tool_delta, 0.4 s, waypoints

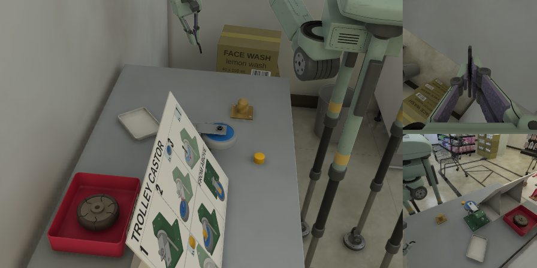R 0 684 1342, 25 96 -11, -89 18 -43, 5. Base. Camera 1653, 2 63 78, 100 -3 0

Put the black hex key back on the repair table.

R593474568533501536495 B501499500
